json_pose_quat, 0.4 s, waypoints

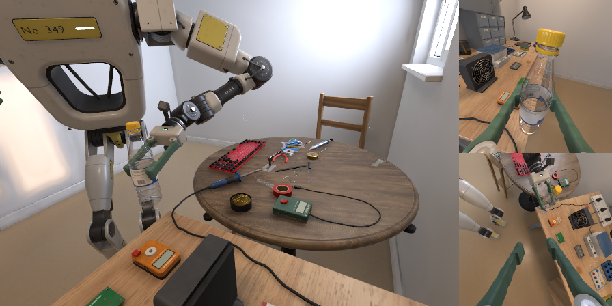R 424 -73 380, 3 48 -88, 80 52 31, 52. L 448 182 173, 77 -55 -34, -58 -81 -1, 54. Camera 991 287 415, -90 21 -39, 25 96 -7
{"right": {"position": [0.424, -0.073, 0.380], "rotation": [0.096, -0.434, -0.866, -0.228], "gripper": 0.052}, "left": {"position": [0.448, 0.182, 0.173], "rotation": [0.174, 0.777, -0.253, 0.549], "gripper": 0.054}}

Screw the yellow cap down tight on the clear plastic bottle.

{"right": {"position": [0.429, -0.035, 0.357], "rotation": [0.021, -0.229, -0.967, -0.109]}, "left": {"position": [0.444, 0.083, 0.172], "rotation": [0.244, 0.742, -0.353, 0.516], "gripper": 0.051}}
